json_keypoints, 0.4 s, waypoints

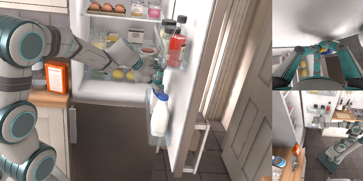R 652 36 217, 75 -14 -64, -63 12 -77, 11, tips 0 -2 175, 20 7 177, -21 8 177. Camera -177 -545 723, 66 57 -49, 69 -72 10
{"arm": {"points": [561.7, 53.8, 294.4, 661.7, 34.6, 229.0, 642.3, 38.4, 205.5], "thumb": [0.0, -2.2, 174.8], "index": [20.2, 7.4, 176.8], "middle": [-20.5, 7.6, 176.5]}}

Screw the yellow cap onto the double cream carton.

{"arm": {"points": [561.6, 53.2, 284.0, 658.4, 34.4, 214.9, 645.9, 36.8, 199.6], "thumb": [-0.5, -2.6, 174.7], "index": [3.3, 5.4, 168.8], "middle": [-4.7, 5.8, 168.8]}}
